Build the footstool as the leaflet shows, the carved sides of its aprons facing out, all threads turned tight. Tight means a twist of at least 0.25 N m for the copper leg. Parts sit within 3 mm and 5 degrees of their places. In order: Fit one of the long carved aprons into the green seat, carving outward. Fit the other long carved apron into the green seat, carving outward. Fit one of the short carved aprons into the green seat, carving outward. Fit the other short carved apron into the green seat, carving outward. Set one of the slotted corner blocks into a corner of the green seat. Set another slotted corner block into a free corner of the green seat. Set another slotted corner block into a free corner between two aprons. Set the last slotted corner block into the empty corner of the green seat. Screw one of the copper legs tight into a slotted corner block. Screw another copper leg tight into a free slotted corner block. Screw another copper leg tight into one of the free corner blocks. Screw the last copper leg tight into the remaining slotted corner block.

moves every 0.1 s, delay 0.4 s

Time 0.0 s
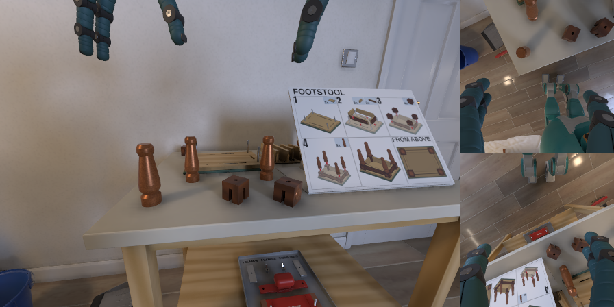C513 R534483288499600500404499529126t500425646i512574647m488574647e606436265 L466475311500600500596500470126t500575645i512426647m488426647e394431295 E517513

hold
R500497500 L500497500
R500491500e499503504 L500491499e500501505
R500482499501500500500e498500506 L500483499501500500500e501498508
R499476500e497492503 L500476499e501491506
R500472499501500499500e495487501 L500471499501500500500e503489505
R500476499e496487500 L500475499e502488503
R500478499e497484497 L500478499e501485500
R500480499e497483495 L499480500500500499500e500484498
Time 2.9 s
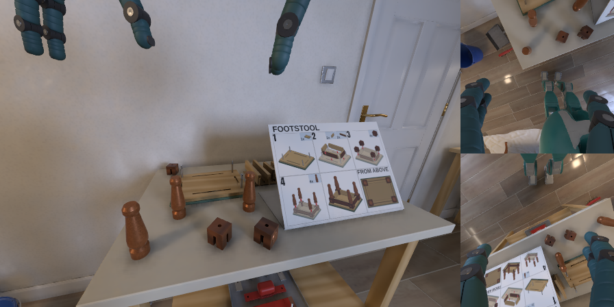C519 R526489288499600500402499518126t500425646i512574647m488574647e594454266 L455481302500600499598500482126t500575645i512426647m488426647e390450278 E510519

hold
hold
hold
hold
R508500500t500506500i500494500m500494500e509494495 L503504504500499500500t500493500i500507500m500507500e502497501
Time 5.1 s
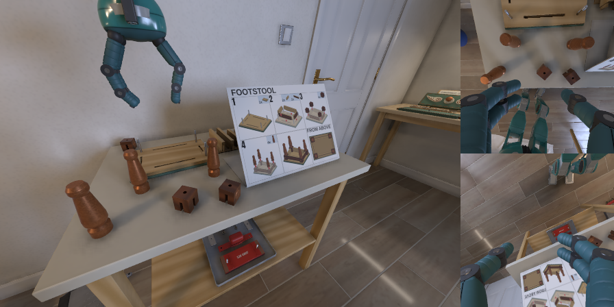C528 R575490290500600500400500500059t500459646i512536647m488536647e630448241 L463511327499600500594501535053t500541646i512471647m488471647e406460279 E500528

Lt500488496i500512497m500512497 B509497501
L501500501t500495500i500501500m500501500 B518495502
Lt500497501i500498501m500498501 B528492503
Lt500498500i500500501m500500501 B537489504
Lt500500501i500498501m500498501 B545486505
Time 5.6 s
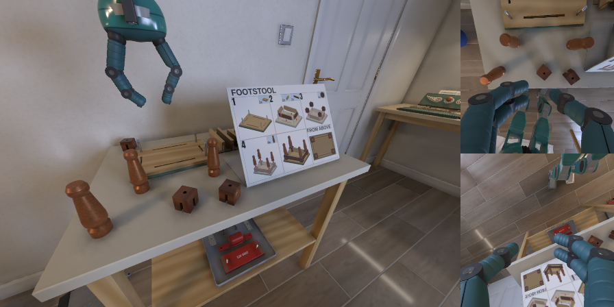C528 R575490290500600501400500500049t500465645i512531646m488531646e631448241 L463511327500600500594500535027t500525645i512480646m488480646e406460279 E500528

B552485505
B557483506
B561482507
Li500499500m500499500 B565481507
B567480507
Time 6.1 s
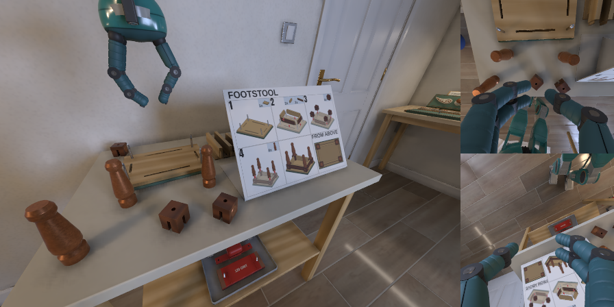C528 R575490290500600501400500500051t500465645i512533646m488533646e631448241 L463511327500600500594500535018t500519645i512484646m488484646e406460280 E500528

B566481507
B564481507
B561482506
B557483506
R500500499 B551485506
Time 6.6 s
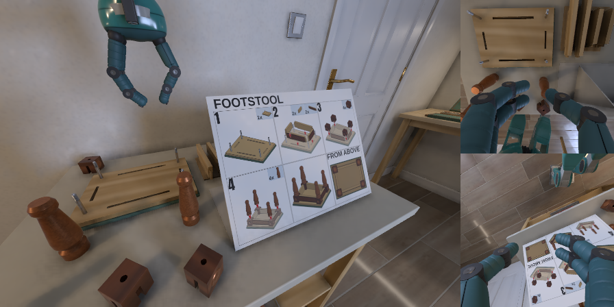C528 R575490290500600501400500500051t500465645i512533646m488533646e630448241 L463511327500600500594500535021t500520646i512481647m488481647e406460279 E500528

B544487505
B536489504
B528492503
B518494502
B509497501
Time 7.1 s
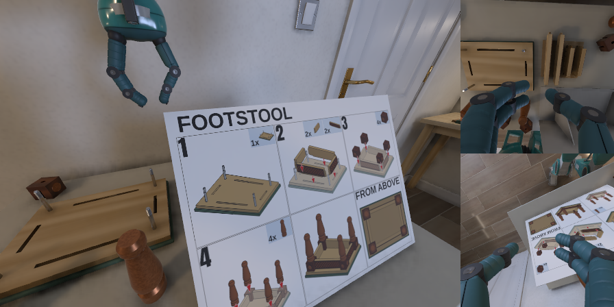C528 R575490290500600500400500500051t500465645i512533646m488533646e630448240 L463511327500600500594500535021t500520646i512481647m488481647e406460279 E500528

hold
hold
hold
hold
hold
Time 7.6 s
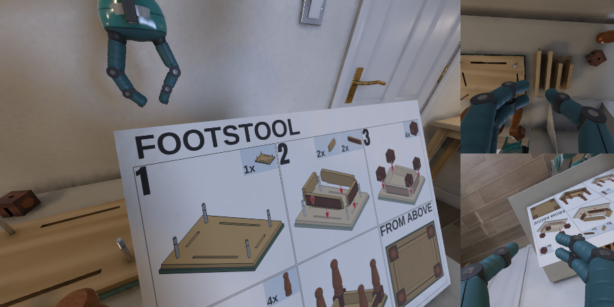C528 R575490290500600500400500500051t500465645i512533646m488533646e630448240 L463511327499600500594500535021t500520646i512481647m488481647e406460279 E500528

hold
hold
L500507500
L501517501
L501532502
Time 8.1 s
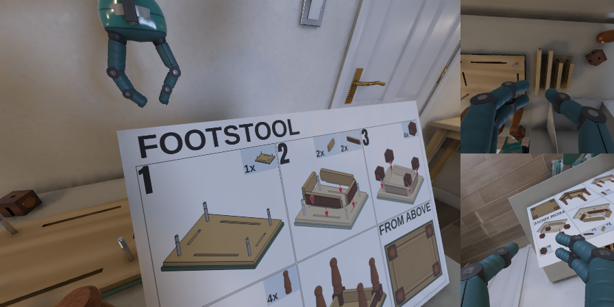C528 R575490290500600500400500500051t500465645i512533646m488533646e630448241 L463511327500600500594500535021t500520646i512481647m488481647e406460279 E500528

L502544503
L502554503
L502557503
R500500500 L502555503
L501549502
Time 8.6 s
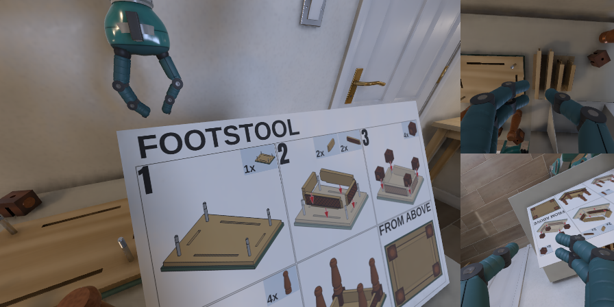C528 R575490290500600501400500500051t500465645i512533646m488533646e630448241 L463518327499600500594500535021t500520646i512481647m488481647e406464280 E500528

L501536501
L501522501
L501510501
hold
L500500500
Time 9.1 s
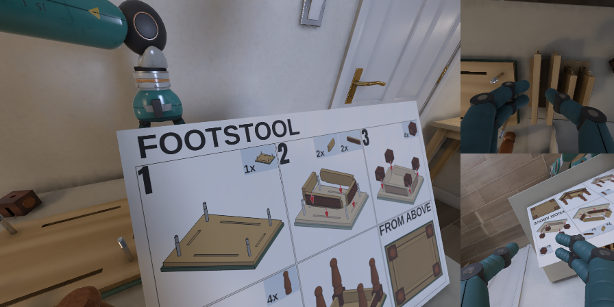C528 R575490290500600501400500500051t500465645i512533646m488533646e630448241 L464547329500600500594500535021t500520646i512481647m488481647e409478280 E500528

hold
L500501500
L499506499
L498512499500501499500
L498517499
L499519499
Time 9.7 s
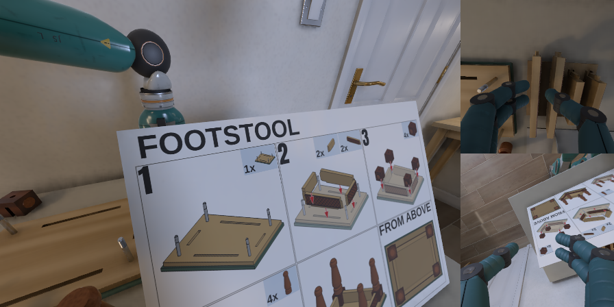C528 R575490290500600501400500500051t500465645i512533646m488533646e630448241 L464553329500600500594500535021t500520646i512481647m488481647e410482280 E500528

L500517500
L500514500
L500508500
hold
hold
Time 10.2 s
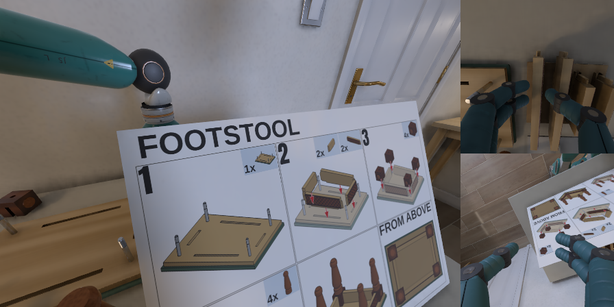C528 R575490290500600500400500500051t500465645i512533646m488533646e630448241 L464561329501600500594499534021t500520646i512481647m488481647e410485280 E500528

hold
Lt500495500i500505500m500505500
hold
Lt500495500i500505500m500505500
Lt500495500i500505500m500505500
Lt500499500i500505500m500505500
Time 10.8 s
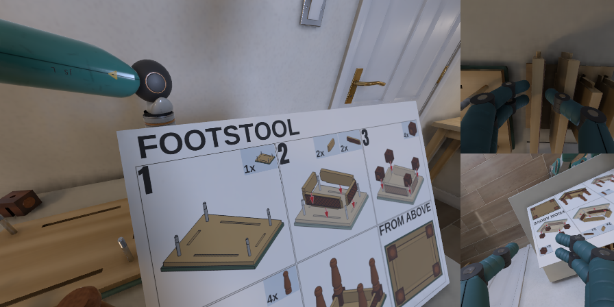C528 R575490290500600501400500500051t500465645i512533646m488533646e630448241 L464564329500600500594499534021t500520646i512481647m488481647e410487280 E500528

Lt500496498i500503498m500503498
Lt500488494i500508496m500508496
Lt500481491i500512494m500512494
Lt500481491i500514494m500514494
hold
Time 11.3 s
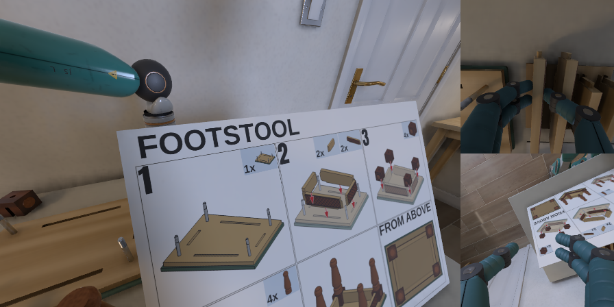C528 R575490290500600501400500500051t500465645i512533646m488533646e630448241 L464563329500600500594499534011t500515646i512487647m488487647e410487280 E500528

hold
L500492500
L500482500
L498467500500498500500
L493459497499494500500
L480458492499483500500
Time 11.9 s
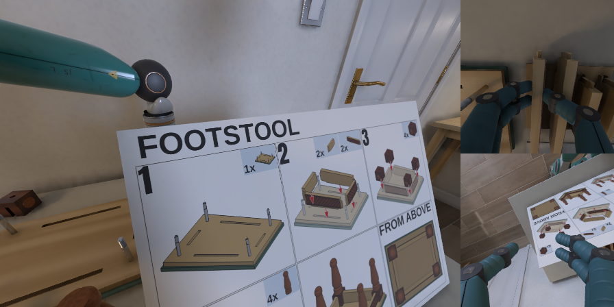C528 R575490290500600501400500500051t500465645i512533646m488533646e630448241 L464563329500600500594499534008t500513645i512487646m488487646e410487280 E500528

L465465485499470500500
L452473481500461500500
L446480478500456500500
L444488477499454500500
L443493477499454500500
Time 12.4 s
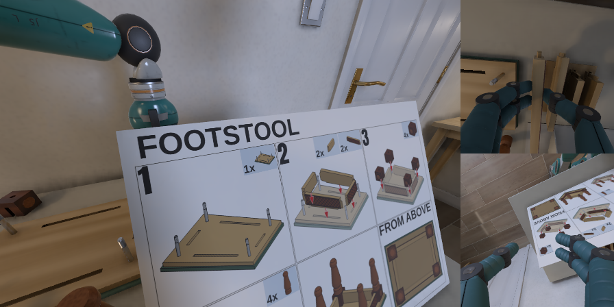C528 R575490290500600501400500500051t500465645i512533646m488533646e630448241 L460547327500600500589500545008t500513645i512487646m488487646e404478278 E500528

L443498477500455500500e464485460
L444500477500456500500e469484459
L453503480499461499500e477488465
L465505485499469499500
L480513492499479500500
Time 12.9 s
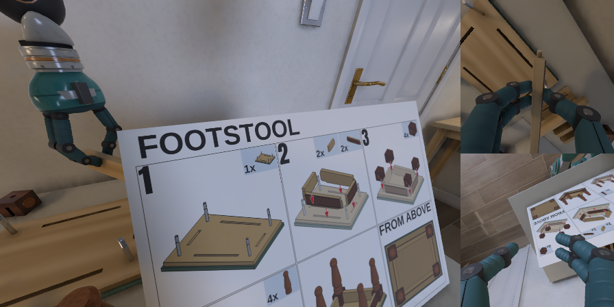C528 R575490290500600500400500500051t500465645i512533646m488533646e630448241 L432537315500600500530500595008t500513645i512487646m488487646e381470261 E500528

L493519498500489501500
L499529500500495501500
L500536500
L500532500
L500522500
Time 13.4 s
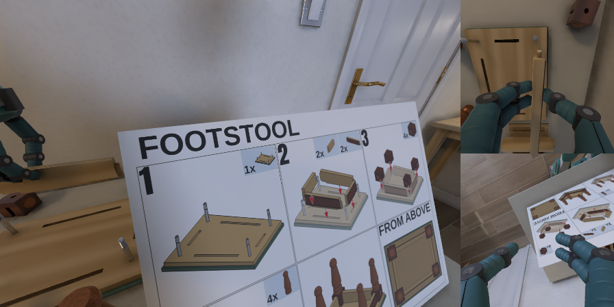C528 R575490290500600500400500500051t500465645i512533646m488533646e630449241 L410540306501600500467500594008t500513645i512487646m488487646e370465245 E500528

L500511500
hold
hold
hold
L498504499500500498500
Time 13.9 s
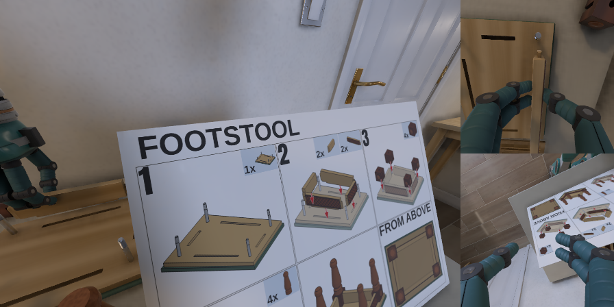C528 R575490290500600501400500500051t500465645i512533646m488533646e630448241 L410555306500600500463500593008t500513645i512487646m488487646e371472247 E500528

L497509499499499497500
L498510498
L499509499
L500507500
L500506500
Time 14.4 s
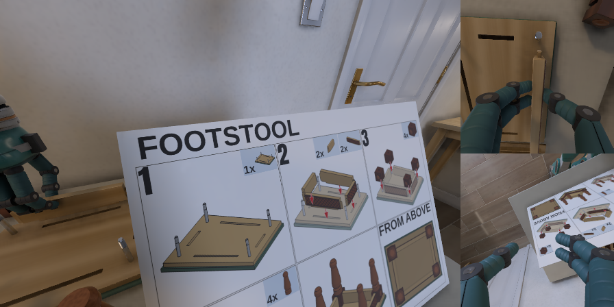C528 R575490290500600501400500500051t500465645i512533646m488533646e630448241 L409557306501600500463501593008t500513645i512487646m488487646e371473247 E500528

L500506500
L500505500
L500503500
hold
hold
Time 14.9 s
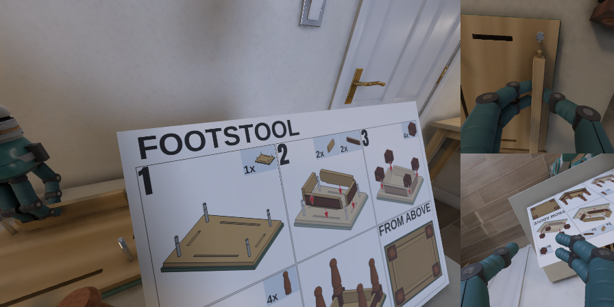C528 R575490290500600501400500500051t500465645i512533646m488533646e630448241 L409562306502600499462502593008t500513645i512487646m488487646e371476247 E500528

Lt500491496i500507497m500507497
L500501500t500501500i500501500m500501500
L500500500t500502500i500499500m500499500
L500499500t500502500i500497500m500497500
Lt500503500i500496500m500496500
Lt500503500
Lt500503500m500497500
Lt500502500i500498500
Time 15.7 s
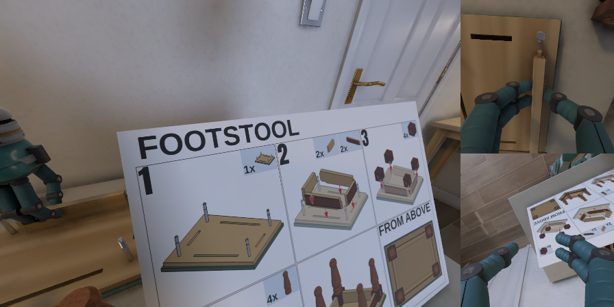C528 R575490290500600500400500500051t500465645i512533646m488533646e630449241 L409562306502600499462502593012t500515645i512486646m488486646e371476247 E500528

L500499500
L500493500t500501500
L502485501
L511478505
L523476509
L538480515500503500500
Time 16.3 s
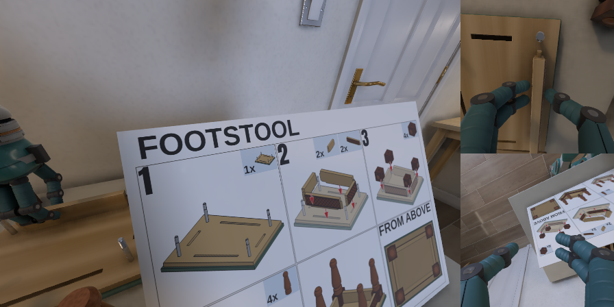C528 R575490290500600501400500500051t500465645i512533646m488533646e630448241 L409562306502600499462501593020t500519645i512482646m488482646e371476247 E500528

L548486520500507500500e523503533
L548491520500519500500
L542494517501532500500
L532496513501540500500
L525499509501544500500
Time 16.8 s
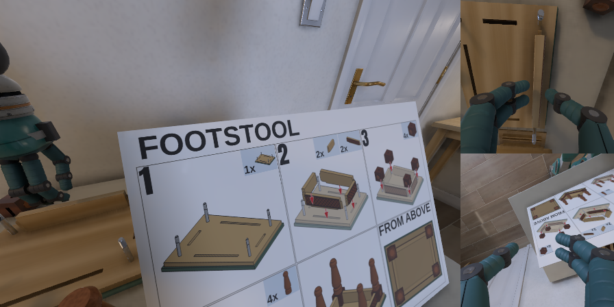C528 R575490290500600501400500500051t500465645i512533646m488533646e630448241 L418552309502600500464501593021t500520645i512481646m488481646e374474252 E500528

L520500508501545500500
L519500508501546501500
L521500509501545501500
L526502510501544500500
L535504514501540500500
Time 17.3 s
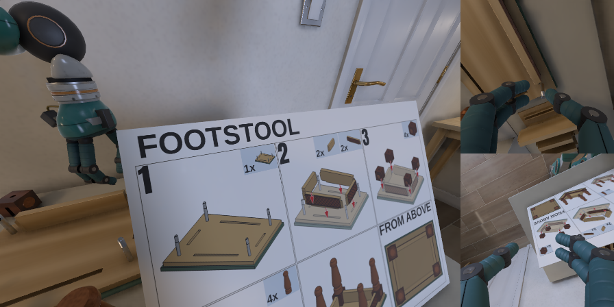C528 R575490290500600501400500500051t500465645i512533646m488533646e630448241 L438548318502600499521500598021t500520645i512481646m488481646e386476266 E500528

L544507518500532501500
L548509519500520501500
L546509518501509500500
L534507514501503500500
L521505508
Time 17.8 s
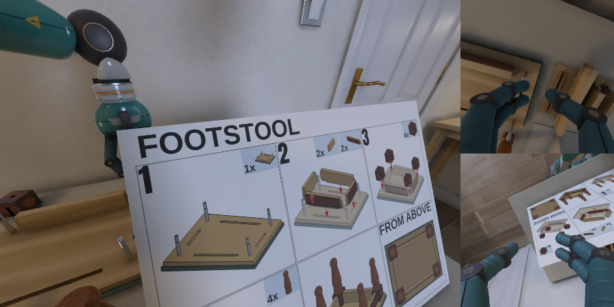C528 R575490290500600501400500500051t500465645i512533646m488533646e631448241 L452549323501600500585500552021t500520645i512481646m488481646e397478274 E500528

L509502504
hold
hold
hold
L500507500
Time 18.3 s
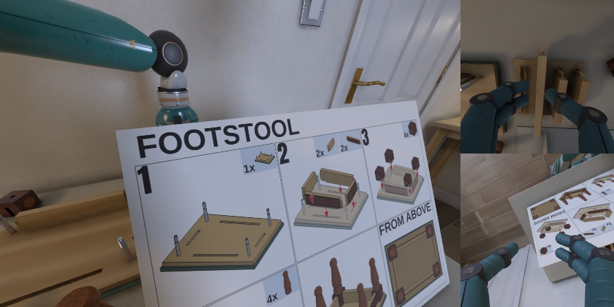C528 R575490290500600501400500500051t500465645i512533646m488533646e630448241 L472553332500600499594501534021t500520645i512481646m488481646e417482283 E500528

L500513500
L500517500
L500518501
L501517500
L501513500
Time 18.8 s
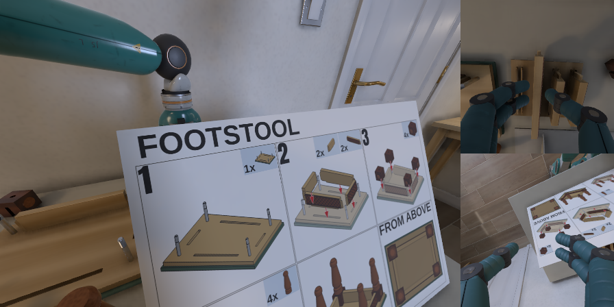C528 R575490290500600501400500500051t500465645i512533646m488533646e630448241 L473555332500600500594500535021t500520645i512481646m488481646e418483283 E500528

L500507500
hold
hold
hold
Lt500496500i500504500m500505500
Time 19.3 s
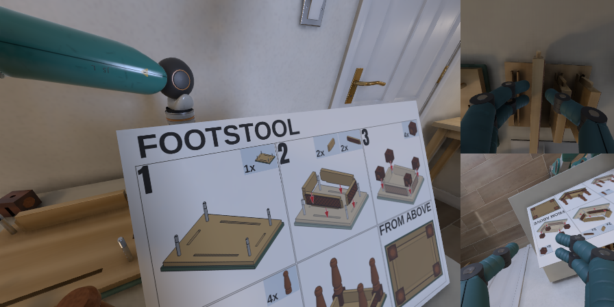C528 R575490290500600501400500500051t500465645i512533646m488533646e630448241 L473563332500600500594500535021t500520645i512481646m488481646e420487283 E500528

hold
Lt500496500i500504500m500505500
Lt500496500i500505500m500505500
Lt500496500m500505500
Lt500501500i500505500m500499500
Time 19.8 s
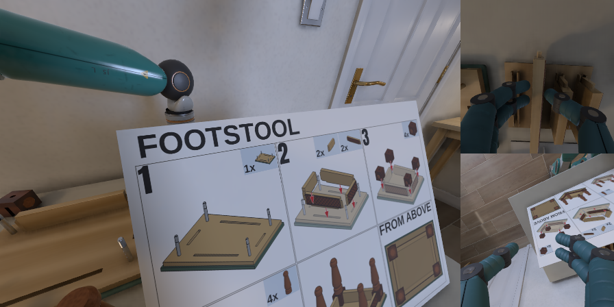C528 R575490290500600501400500500051t500465645i512533646m488533646e630448241 L473563332500600500594500535017t500518645i512483646m488483647e420488283 E500528

Lt500494497i500504498m500505497
Lt500486494i500509496m500511495
Lt500480491i500513494m500515494
hold
hold
Lt500483492i500514494
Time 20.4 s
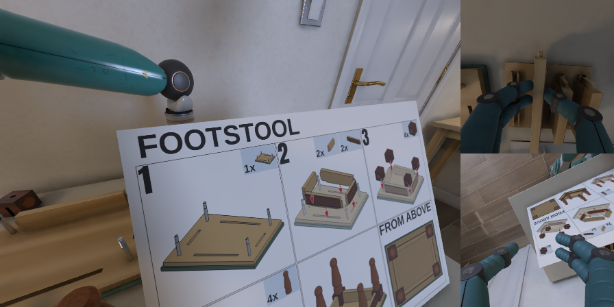C528 R575490290500600501400500500051t500465645i512533646m488533646e630448241 L473563332500600500594500535011t500515645i512488647m488487647e420488283 E500528

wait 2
L500492500
L500481500
L499467499500502499500
L497458494500506499500
L488458480500517500500
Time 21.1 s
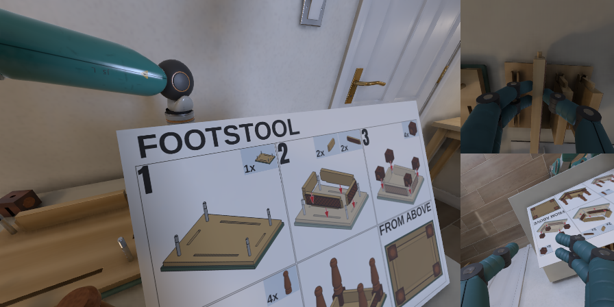C528 R575490290500600501400500500051t500465645i512533646m488533646e630448241 L473563332500600500594500535008t500513645i512488646m488488646e420488283 E500528

L479466466500529500500
L472474456500537500500
L469480450499541500500
L467488446499543501500e455483471
L467493446499543500500
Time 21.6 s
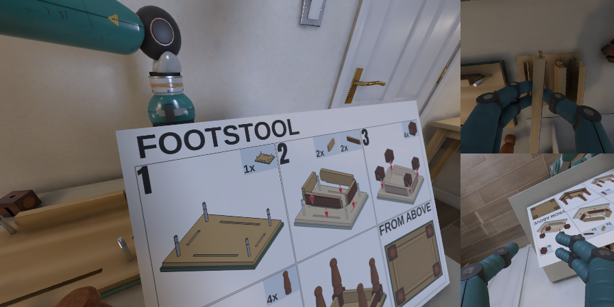C528 R575490290500600500400500500051t500465645i512533646m488533646e630448241 L469545326500600500598500518008t500513645i512488646m488488646e413478282 E500528

L467497446499543500500
L467502447499542500500
L471503454499538500500
L478505464499531501500
L488512479499521501500
